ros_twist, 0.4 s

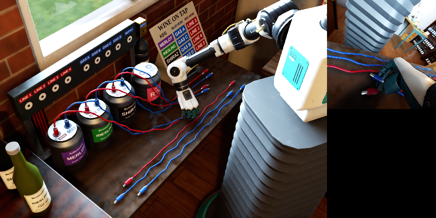R 185 -377 15, -9 0 -100, -7 100 1, 14, tips 15 31 124, 21 62 126, 4 59 125, -13 54 122, -28 54 110. Base. Camera 710 596 1187, -26 -65 -72, -93 36 1

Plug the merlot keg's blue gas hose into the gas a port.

twist: {linear: {x: -0.001, y: 0.000, z: 0.008}, angular: {x: 0.00, y: 0.00, z: 0.00}}
gripper: {position: 0.000}
thumb: {thumb_x: 0.004, thumb_y: 0.041, thumb_z: -0.012}
index: {index_x: -0.001, index_y: -0.021, index_z: -0.007}
middle: {middle_x: 0.000, middle_y: -0.003, middle_z: -0.006}
ring: {ring_x: 0.000, ring_y: 0.005, ring_z: 0.000}
little: {little_x: 0.000, little_y: 0.007, little_z: -0.002}
cmd_vel: {linear: {x: 0.000, y: 0.000}, angular: {z: 0.000}}
